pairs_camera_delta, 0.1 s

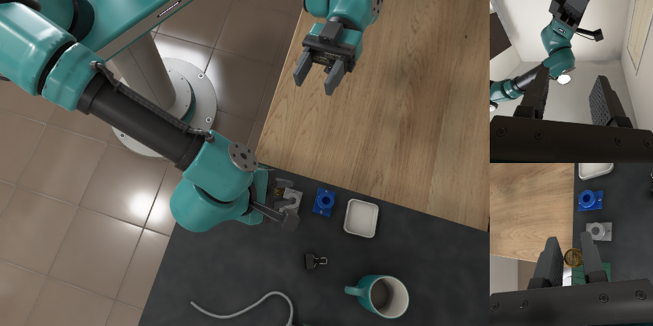R 69 55 674, 71 0 71, -11 99 11, 24. L 126 -151 637, -48 85 -20, 82 37 -43, 50. Camera 833, -1 -27 -96

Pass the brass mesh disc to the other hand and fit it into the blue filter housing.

R: position x=+31 y=+4 z=+27 rotation rx=-8.7 ry=-2.7 rz=-1.0 grip=-3 | L: position x=+2 y=-1 z=+0 rotation rx=+0.0 ry=+0.0 rz=+0.1
